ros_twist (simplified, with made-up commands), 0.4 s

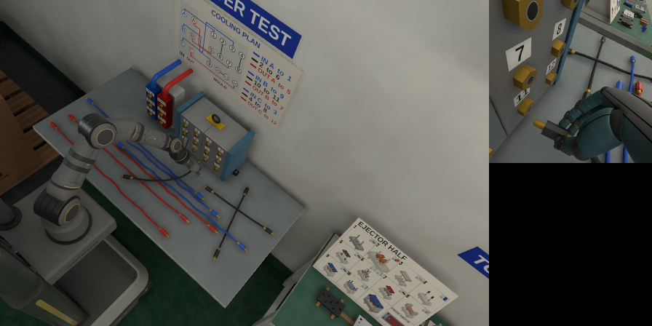R 566 -125 60, 37 20 -91, -3 -97 -23, 10, tips 12 28 104, 19 50 105, 4 50 105. Base. Camera -60 -570 1392, 50 19 -84, 61 -77 19

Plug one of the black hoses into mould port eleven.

twist: {linear: {x: 0.001, y: -0.001, z: 0.000}, angular: {x: 0.00, y: 0.00, z: 0.00}}
gripper: {position: 0.000}
thumb: {thumb_x: 0.003, thumb_y: -0.016, thumb_z: 0.009}
index: {index_x: 0.001, index_y: 0.009, index_z: 0.005}
middle: {middle_x: 0.000, middle_y: 0.003, middle_z: 0.003}
cmd_vel: {linear: {x: 0.000, y: 0.000}, angular: {z: 0.000}}
